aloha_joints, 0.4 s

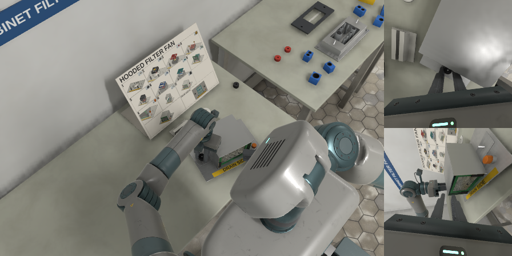R joints -58 35 9 122 -22 23 -34, 297 -313 121, 84 51 -19, -26 7 -96, 21. L joints 49 -14 -84 73 -133 92 15, 442 -233 27, 0 0 -100, -93 -36 0, 23. Torso joints 923. Camera 16 247 1273, 37 -37 -85, -72 -70 -1
[0.855, -0.248, -1.458, 1.273, -2.322, 1.614, 0.254, 0.18, -1.008, 0.617, 0.150, 2.123, -0.387, 0.406, -0.592, 0.16, 0.923]

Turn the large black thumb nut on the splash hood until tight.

[0.978, -0.245, -1.620, 1.268, -2.148, 1.496, -0.656, 0.14, -1.009, 0.617, 0.151, 2.123, -0.386, 0.407, -0.592, 0.16, 0.923]
